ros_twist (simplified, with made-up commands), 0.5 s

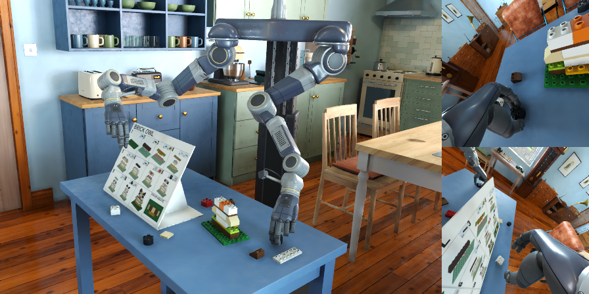R 451 -451 241, 0 0 -100, 71 70 0, 46, tips 15 16 125, 24 77 126, 6 77 125, -10 40 66, -22 39 59. L 505 147 17, 0 0 -100, -100 4 0, 27, tips 15 -25 125, 24 -67 125, 7 -67 126, -10 -40 66, -21 -39 60. Base. Camera 1640 351 641, -90 -32 -28, -34 94 3

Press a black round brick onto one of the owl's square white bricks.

right_twist: {linear: {x: 0.000, y: 0.000, z: 0.000}, angular: {x: 0.00, y: 0.00, z: 0.00}}
right_gripper: {position: 0.046}
right_thumb: {thumb_x: 0.000, thumb_y: 0.000, thumb_z: 0.000}
right_index: {index_x: 0.000, index_y: 0.000, index_z: 0.000}
right_middle: {middle_x: 0.000, middle_y: 0.000, middle_z: 0.000}
right_ring: {ring_x: 0.000, ring_y: 0.000, ring_z: 0.000}
right_little: {little_x: 0.000, little_y: 0.000, little_z: 0.000}
left_twist: {linear: {x: 0.000, y: -0.002, z: 0.046}, angular: {x: -0.02, y: 0.00, z: -0.07}}
left_gripper: {position: 0.010}
left_thumb: {thumb_x: 0.002, thumb_y: -0.025, thumb_z: -0.007}
left_index: {index_x: -0.002, index_y: 0.013, index_z: -0.003}
left_middle: {middle_x: -0.001, middle_y: 0.011, middle_z: -0.005}
left_ring: {ring_x: 0.000, ring_y: 0.000, ring_z: -0.012}
left_little: {little_x: 0.000, little_y: 0.000, little_z: -0.008}
cmd_vel: {linear: {x: 0.000, y: 0.000}, angular: {z: 0.000}}
